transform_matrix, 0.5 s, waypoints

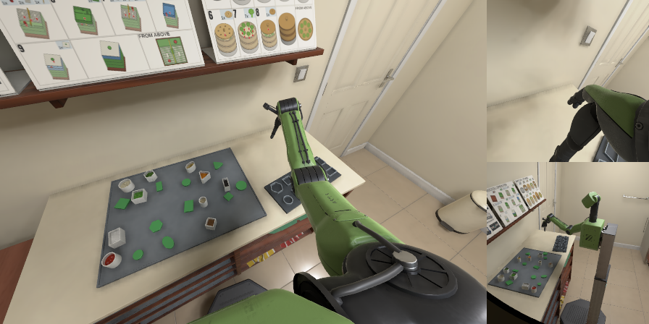R 705 -392 212, 17 14 -98, 65 -76 0, 96, tips 15 -12 123, 23 106 124, 6 106 125, -10 40 66. Base. Head -18 48. Camera 125 -25 711, 64 -21 -74, -31 -95 0
matrix: 0.744 0.647 0.167 0.705 0.633 -0.762 0.136 -0.392 0.215 0.005 -0.977 0.212; gripper: 0.096; thumb: 0.015 -0.012 0.123; index: 0.023 0.106 0.124; middle: 0.006 0.106 0.125; ring: -0.010 0.040 0.066
base: 0.000 0.000 0.000
head: -0.314 0.839

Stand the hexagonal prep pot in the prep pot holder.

matrix: 0.745 0.646 0.165 0.706 0.632 -0.763 0.136 -0.392 0.214 0.003 -0.977 0.098; middle: 0.005 0.106 0.125
head: -0.312 0.840
